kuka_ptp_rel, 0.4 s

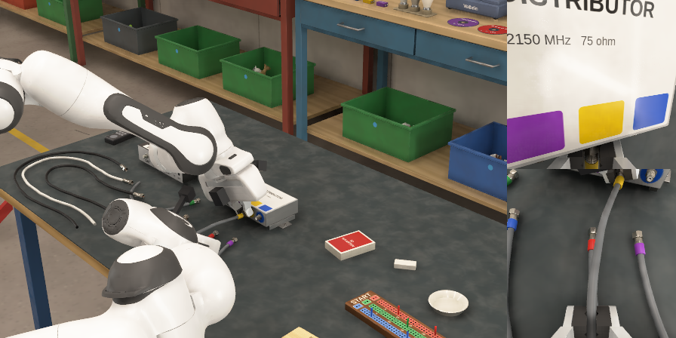R joints 162 -82 -106 98 -138 46 -103, 655 126 36, 69 40 -60, 50 -86 0, 6. L joints 15 45 -4 85 30 33 5, 816 180 38, 28 -30 -91, 19 -91 36, 11. Camera 49 -1336 968, 42 80 -44, 88 -48 -3

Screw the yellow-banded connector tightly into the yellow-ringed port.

R: PTP_REL {A1 0.15, A2 0.02, A3 0.00, A4 -0.07, A5 0.03, A6 0.07, A7 -0.01}
R: GRIP(3.6)
L: PTP_REL {A1 16.18, A2 9.33, A3 -19.27, A4 -15.77, A5 -24.43, A6 20.93, A7 21.00}
L: GRIP(6.7)
